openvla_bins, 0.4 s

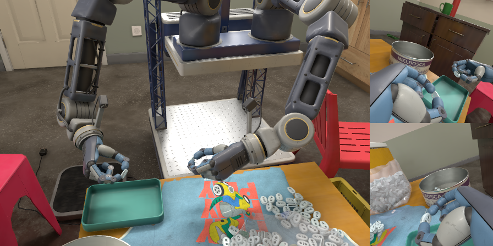R -127 108 617, 88 47 -5, -32 51 -80, 9, tips 14 23 91, 15 53 92, 5 38 53, -9 36 47. L 14 81 630, -83 10 54, 43 -49 75, 5, tips 15 -26 91, 15 -50 92, 5 -37 53, -8 -36 47. Camera 520, -1 -85 -53

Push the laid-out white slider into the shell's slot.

129 128 127 119 117 81 0 128 128 128 128 128 128 128 128 128 128 128 128 96 133 116 138 72 132 0 128 128 128 128 128 128 128 128 128 128 128 128
